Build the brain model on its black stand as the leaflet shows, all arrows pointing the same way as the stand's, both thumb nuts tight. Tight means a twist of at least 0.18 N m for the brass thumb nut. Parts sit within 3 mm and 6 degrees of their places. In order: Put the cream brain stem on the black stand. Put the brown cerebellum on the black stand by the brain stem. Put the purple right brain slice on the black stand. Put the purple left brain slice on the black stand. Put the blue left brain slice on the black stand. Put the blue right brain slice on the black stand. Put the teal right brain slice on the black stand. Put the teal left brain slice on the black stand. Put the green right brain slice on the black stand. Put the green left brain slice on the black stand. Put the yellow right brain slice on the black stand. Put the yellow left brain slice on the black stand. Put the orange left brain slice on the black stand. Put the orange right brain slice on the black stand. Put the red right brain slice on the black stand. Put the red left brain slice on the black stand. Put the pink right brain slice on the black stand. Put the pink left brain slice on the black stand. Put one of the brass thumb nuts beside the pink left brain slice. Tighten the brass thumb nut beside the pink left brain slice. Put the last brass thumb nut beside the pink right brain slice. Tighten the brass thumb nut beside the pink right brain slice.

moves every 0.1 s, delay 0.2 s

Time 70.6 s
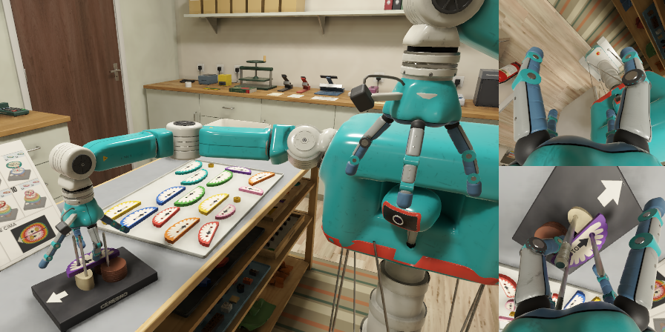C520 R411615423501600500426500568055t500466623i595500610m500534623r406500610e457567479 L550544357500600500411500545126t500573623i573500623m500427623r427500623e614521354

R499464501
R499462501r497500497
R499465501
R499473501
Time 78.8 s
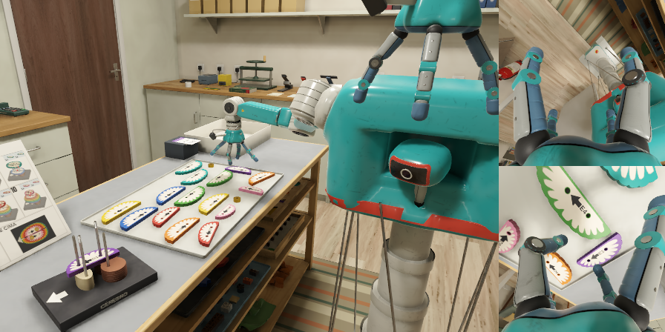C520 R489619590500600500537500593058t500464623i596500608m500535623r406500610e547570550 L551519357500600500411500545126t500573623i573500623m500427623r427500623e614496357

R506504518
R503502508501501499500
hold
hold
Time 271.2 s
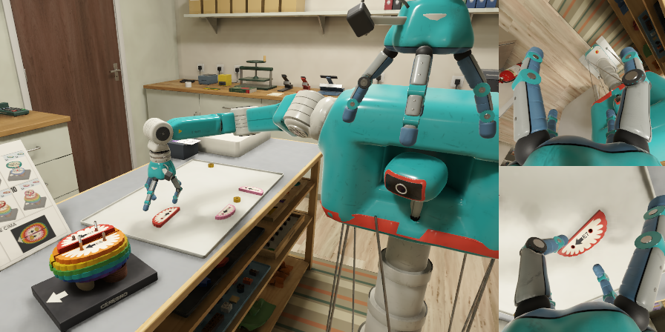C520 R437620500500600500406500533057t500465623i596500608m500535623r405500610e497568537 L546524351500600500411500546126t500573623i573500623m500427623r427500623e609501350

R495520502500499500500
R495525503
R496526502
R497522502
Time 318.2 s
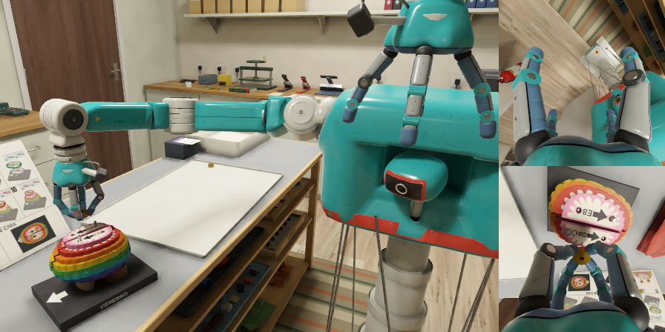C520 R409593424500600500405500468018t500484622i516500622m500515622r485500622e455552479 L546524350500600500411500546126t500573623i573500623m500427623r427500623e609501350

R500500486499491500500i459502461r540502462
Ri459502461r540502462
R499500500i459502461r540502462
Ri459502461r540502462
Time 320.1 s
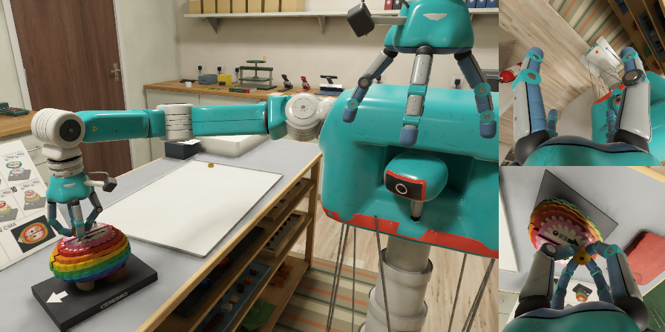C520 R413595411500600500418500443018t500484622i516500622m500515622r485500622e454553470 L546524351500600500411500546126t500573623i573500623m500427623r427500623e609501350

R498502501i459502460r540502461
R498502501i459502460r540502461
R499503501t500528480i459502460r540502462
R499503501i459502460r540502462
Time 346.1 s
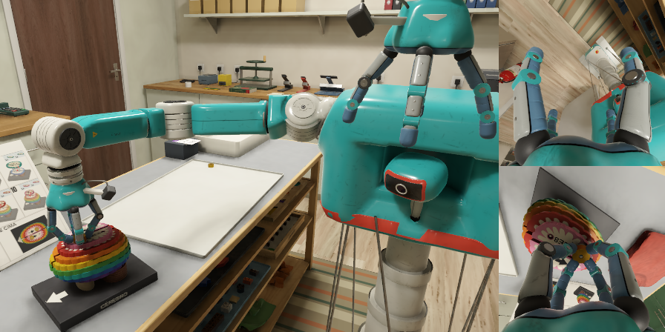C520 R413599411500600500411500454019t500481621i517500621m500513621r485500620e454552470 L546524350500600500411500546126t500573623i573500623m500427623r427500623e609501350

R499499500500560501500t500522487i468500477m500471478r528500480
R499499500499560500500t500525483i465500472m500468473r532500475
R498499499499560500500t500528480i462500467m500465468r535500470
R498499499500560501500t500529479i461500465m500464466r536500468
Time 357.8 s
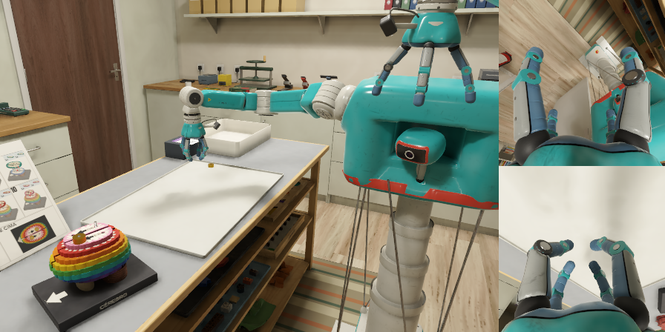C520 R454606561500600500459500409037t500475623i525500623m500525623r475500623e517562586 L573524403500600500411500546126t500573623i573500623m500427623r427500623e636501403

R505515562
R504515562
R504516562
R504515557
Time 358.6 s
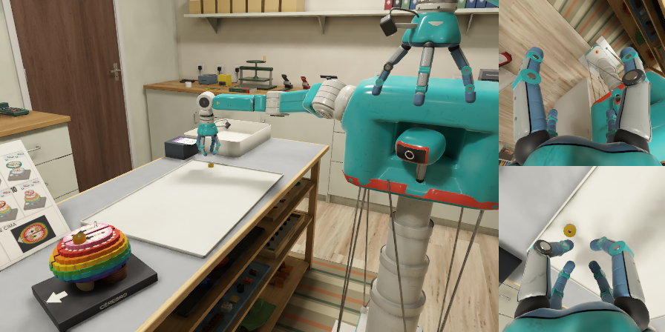C520 R461618611501600500459500409037t500475623i525500623m500525623r475500623e528564593 L573524403500600500411500546126t500573623i573500623m500427623r427500623e636501403

R498502506
hold
hold
hold
hold
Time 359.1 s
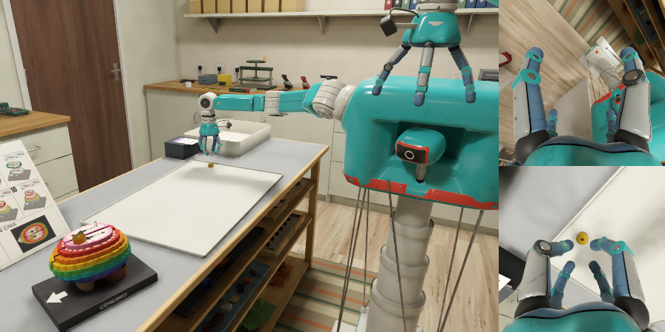C520 R462619616500600500459500409037t500475623i525500623m500525623r475500623e527563592 L573524403500600500411500546126t500573623i573500623m500427623r427500623e636501403

hold
R498502501
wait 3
R498512502
R498523502
R498528502
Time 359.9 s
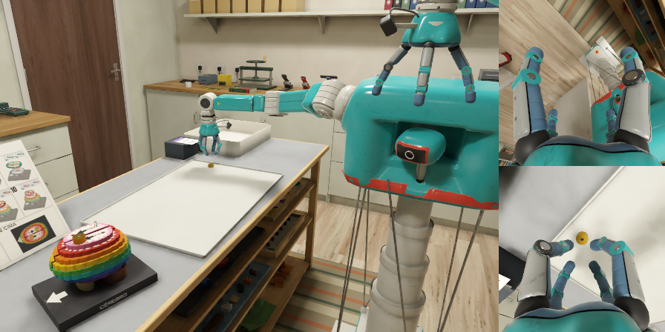C520 R461620615500600500459501409037t500475623i525500623m500525623r475500623e527563592 L573524403500600500411500546126t500573623i573500623m500427623r427500623e636501403

R499528502
R499524502
R498519502
R498512501
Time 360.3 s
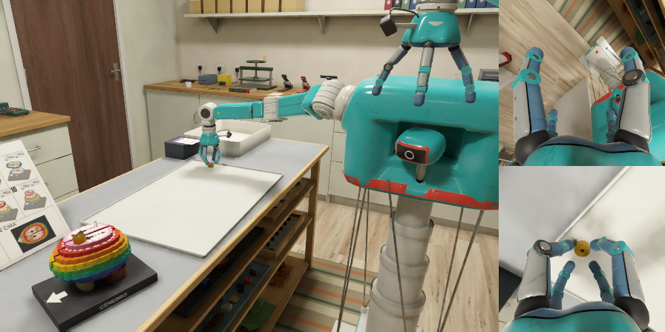C520 R462631615501600500459500409037t500475623i525500623m500525623r475500623e526568590 L573524403500600500411500546126t500573623i573500623m500427623r427500623e636501403

Re509505503
hold
R498503502500500500500t500503500i496500500m500497500r504500500
Rt500508500i492500500m500493500r508500500
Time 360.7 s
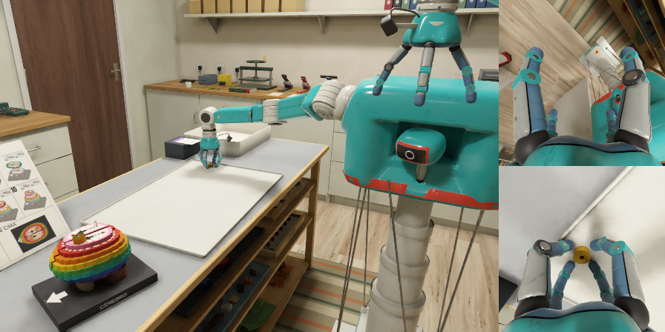C520 R462634615500600500459500409036t500475623i525500623m500524623r475500623e525571589 L573524403500600500411500546126t500573623i573500623m500427623r427500623e636501403

Rt500508497i487500495m500487495r513500495
Rt500520489i471500483m500471483r529500483
Rt500529479i461500467m500461467r539500467
Rt500529479i461500466m500462467r539500466
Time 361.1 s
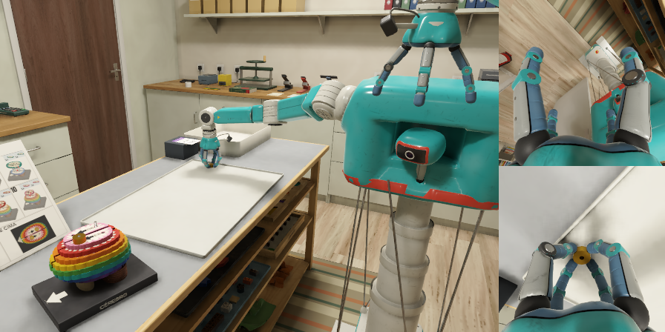C520 R462635615500600500459500409023t500482622i518500622m500517621r483500622e526572589 L573524403500600500411500546126t500573623i573500623m500427623r427500623e636501403

Rm500463468
hold
R498501502i462500467
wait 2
R498490501
R497478499500499500500
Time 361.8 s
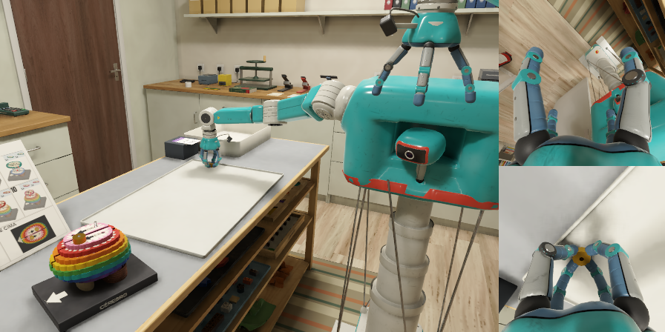C520 R462635615500600500459500409018t500484620i516500620m500515620r484500620e526572589 L573524403500600500411500546126t500573623i573500623m500427623r427500623e636501403

R495469487500491500500
R493467474500481500500
R491474464499471499500
R491483459499465499500
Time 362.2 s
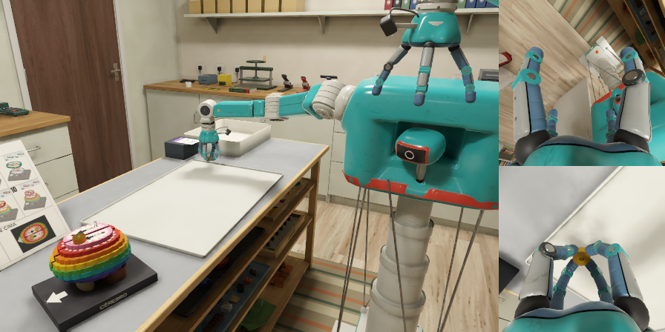C520 R461624611500600501468501405018t500484620i516500620m500515620r484500620e527568591 L573524403500600500411500546126t500573623i573500623m500427623r427500623e636501403

R491489459500462499500
R492491461500461500500
R492491464499461500500e498495500
R492492466499462499500e496497498
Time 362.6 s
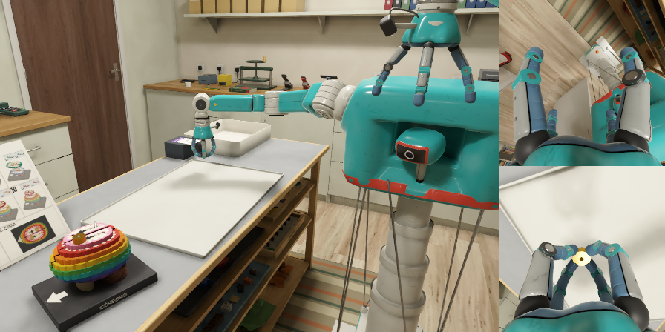C520 R457616594500600501520501402018t500484620i516500620m500515620r484500620e527563592 L573524403500600500411500546126t500573623i573500623m500427623r427500623e636501403

R492492468500462499500e495494498
R493493469500461499500
R493493470499461499500
R494493471499461500500
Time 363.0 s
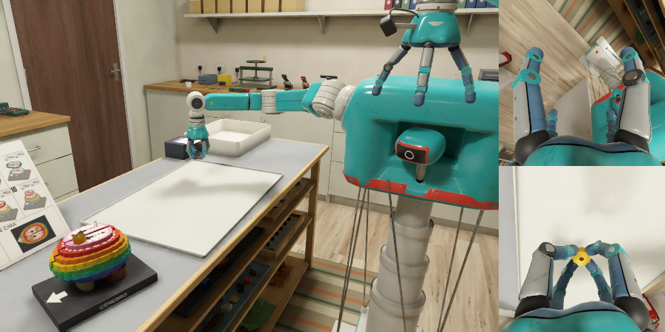C520 R453612579500600501570500429018t500484620i516500620m500515620r484500620e523561591 L573524403500600500411500546126t500573623i573500623m500427623r427500623e636501403

R494493472499462500500
R494493472500462500500
R494493472500461499500
R494493473499461499500
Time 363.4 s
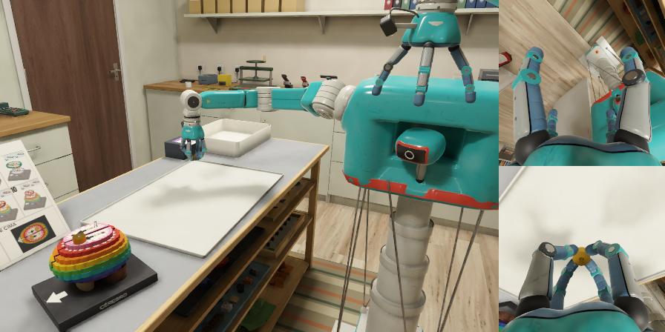C520 R451609566500600500598500480018t500484620i516500620m500515620r484500620e519558588 L573524403500600500411500546126t500573623i573500623m500427623r427500623e636501403

R494493473499461500500
R494494473500461500500
R494494474500462500500
R494493474499462499500
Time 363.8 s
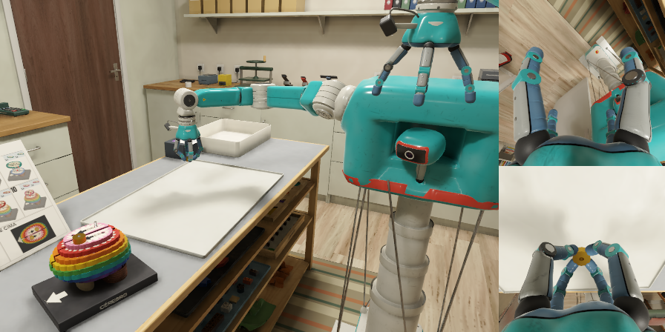C520 R448606554500600500593500538018t500484620i516500620m500515620r484500620e513555585 L573524403500600500411500546126t500573623i573500623m500427623r427500623e636501403

R495493474499461499500
R495493474500461500500
R495494473500461500500
R494494473500461500500
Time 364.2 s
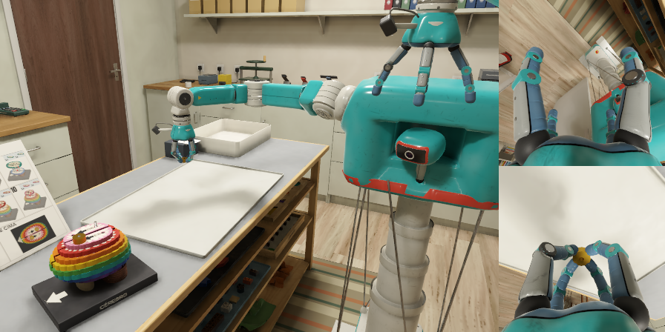C520 R446603543500600500557500582018t500484620i516500620m500515620r484500620e507552580 L573524403500600500411500546126t500573623i573500623m500427623r427500623e636501403

R494494473499461500500
R495493473499462499500
R495493473500462499500
R495493473500461500500
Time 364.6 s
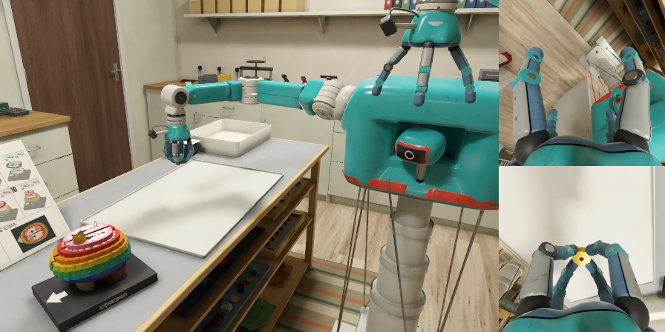C520 R444600531500600500502500600018t500484620i516500620m500515620r484500620e502548574 L573524403500600500411500546126t500573623i573500623m500427623r427500623e636501403

R494494472500461500500m500463469r538499467
R494494471500461500500
R495495470499461500500
R495496470499463500500
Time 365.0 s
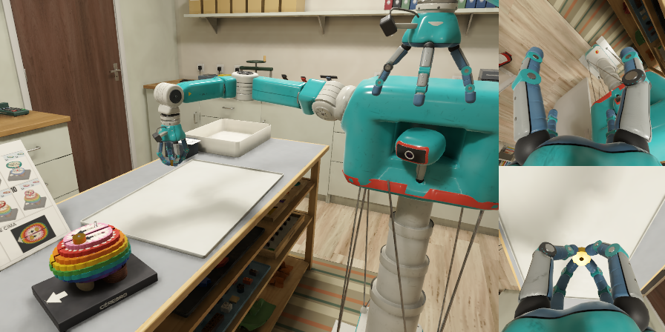C520 R442597519500600501447499585018t500484620i516500620m500515620r484500620e496543566 L573524403500600500411500546126t500573623i573500623m500427623r427500623e636501403

R495497476500470500500
R495498481500477500500
R495499483500481499500
R495499484499482500500e497483484
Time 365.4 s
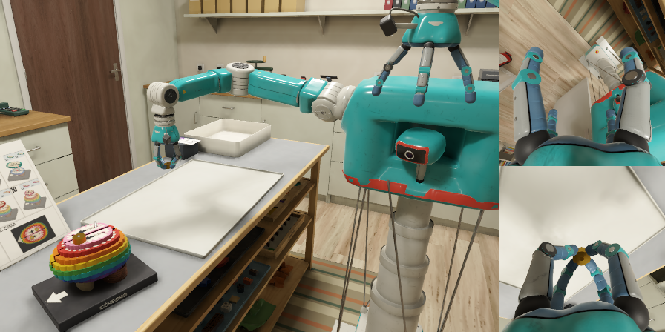C520 R440595507500600500413499549018t500484620i516500620m500515620r484500620e492536557 L573524403500600500411500546126t500573623i573500623m500427623r427500623e636501403

R495498486499484500500e497497491
R495500487500485500500
R495500486500485500500
R496499485500485500500
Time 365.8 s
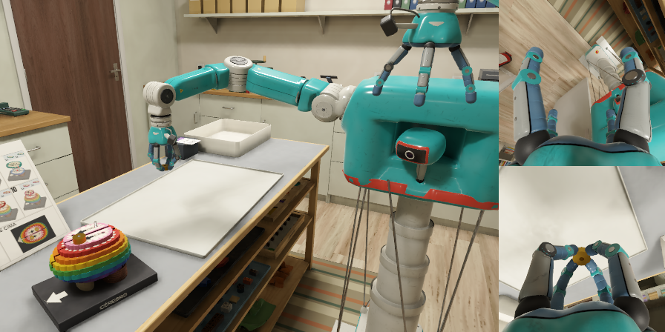C520 R439594501500600500403500524018t500484620i516500620m500515620r484500620e490532551 L573524403500600500411500546126t500573623i573500623m500427623r427500623e636501403

R496499485500485500500
R495499479500478499500
R494500468500468499500
R494500460500465500500
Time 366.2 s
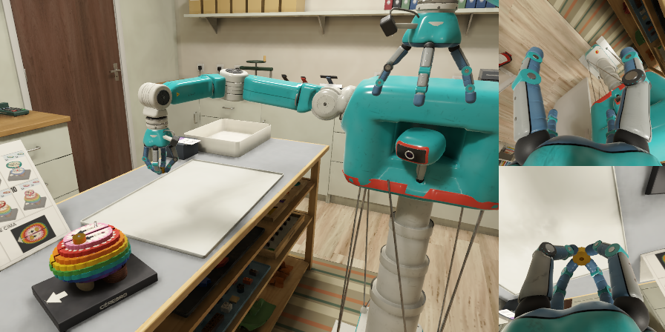C520 R437594493500600500400500500018t500484620i516500620m500515620r484500620e487540547 L573524403500600500411500546126t500573623i573500623m500427623r427500623e636501403

R494499458500467500500
R495499465500474500500
R496500475499483500500
R497500487499491500500
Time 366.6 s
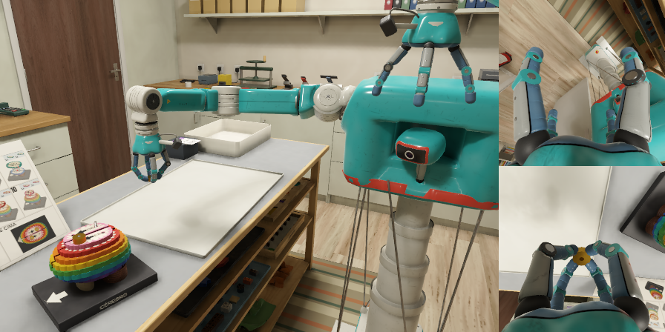C520 R435593476500600500412501452018t500484620i516500620m500515620r484500620e482550532 L573524403500600500411500546126t500573623i573500623m500427623r427500623e636501403

R498500496
hold
hold
R499500501500500500500
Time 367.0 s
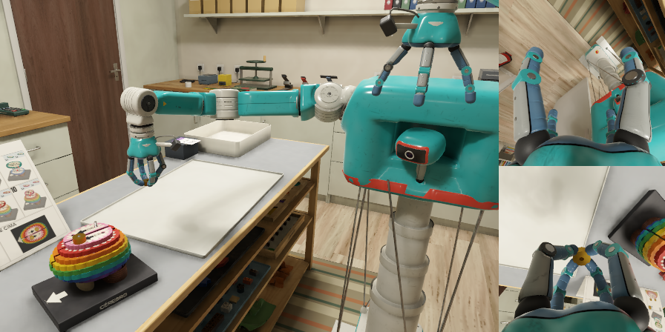C520 R434593471500600500418500442018t500484620i516500620m500515620r484500620e481552525 L573524403500600500411500546126t500573623i573500623m500427623r427500623e636501403

hold
R499499500
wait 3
B505500500
B516500500
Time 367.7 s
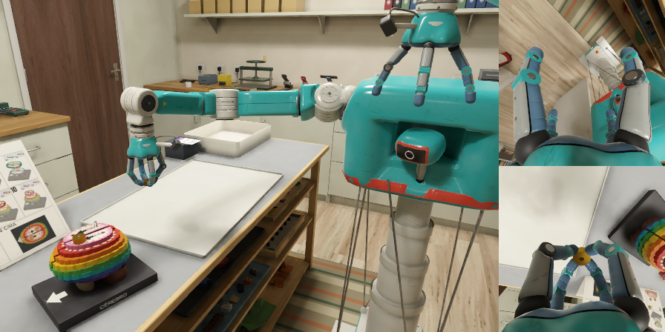C520 R434593471500600500418500442018t500484620i516500620m500515620r484500620e481552525 L573524403500600500411500546126t500573623i573500623m500427623r427500623e636501403

B529500500
B541500501
B551500501
B557500501
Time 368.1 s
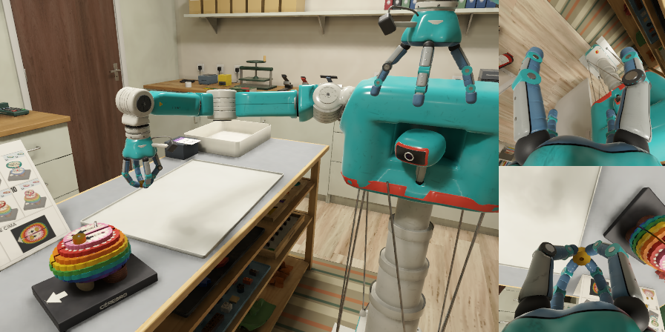C520 R431593465500600500418500442018t500484620i516500620m500515620r484500620e478552519 L570524398500600499411500546126t500573623i573500623m500427623r427500623e633501396

B559500501
B559500501
Ri462499467m500463468r538499466 B554500501
B545500502
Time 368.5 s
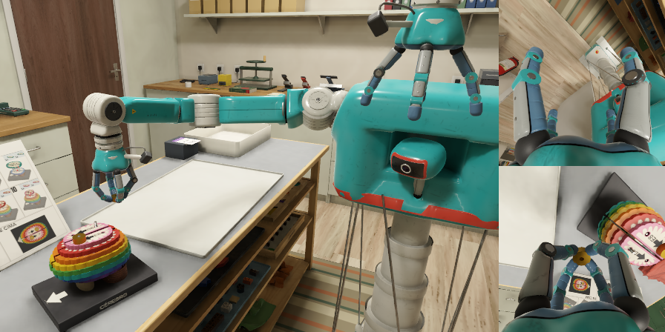C520 R420593443500600500418500442018t500484620i516500620m500515620r484500620e467552498 L559524376500600500411500546126t500573623i573500623m500427623r427500623e622501376

B534500501
B520500501
Ri462499467r538499466
Ri462499467r538499466
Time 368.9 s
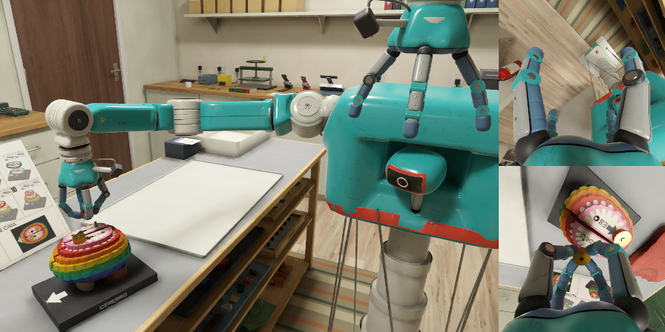C520 R411593425500600500418500442018t500484620i516500620m500515620r484500620e458552480 L550524358500600500411500546126t500573623i573500623m500427623r427500623e613501359

Ri462499467r538499466
Ri462499467r538499466
Ri462499467r538499466
Ri462499467r538499466
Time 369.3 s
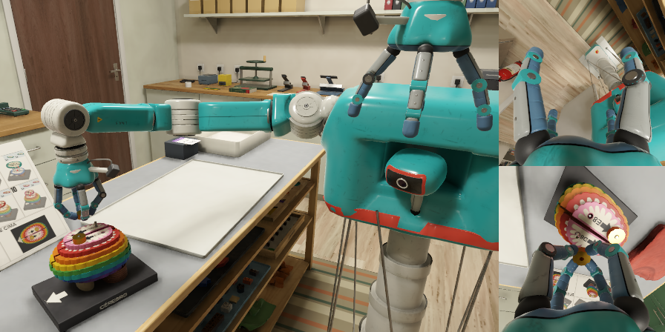C520 R410593424500600500418500442018t500484620i516500620m500515620r484500620e457552478 L549524357500600500411500546126t500573623i573500623m500427623r427500623e612501357

R499499502i462499467r538499466
Ri462499467r538499466
Ri462499467r538499466
Ri462499467r538499466
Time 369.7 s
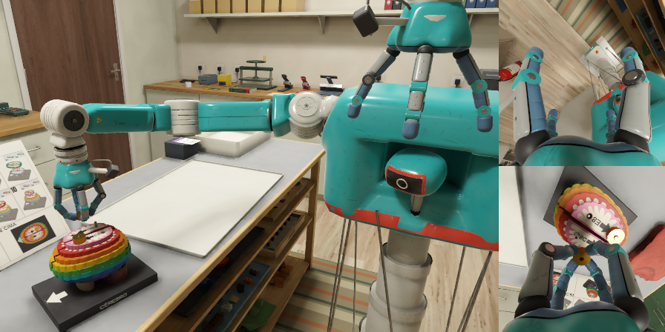C520 R410593424500600500419500442018t500484620i516500620m500515620r484500620e457552478 L549524357500600500411500546126t500573623i573500623m500427623r427500623e612501357

Ri462499467r538499466
Ri462499467r538499466
Ri462499467r538499466
Ri462499467r538499466
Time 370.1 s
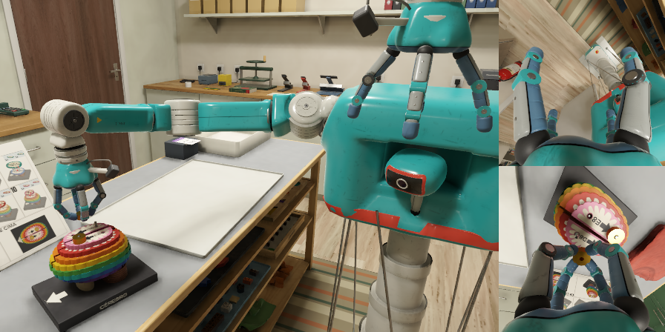C520 R410593424500600500419500442018t500484620i516500620m500515620r484500620e457552478 L549524357500600500411500546126t500573623i573500623m500427623r427500623e612501357

Ri462499467r538499466
Ri462498467r538499466
Ri462498467r538498466
Ri462498467r538498466
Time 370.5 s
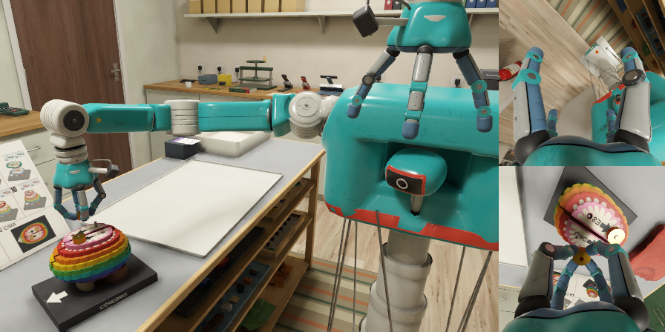C520 R410593424500600500419500442018t500484620i516500620m500515620r484500620e457552478 L549524357500600500411500546126t500573623i573500623m500427623r427500623e612501357

Ri462498467r538498466
R503500502i462498467r538498466
R511501503i462498467r538498466
R516503504i462498467r538498466
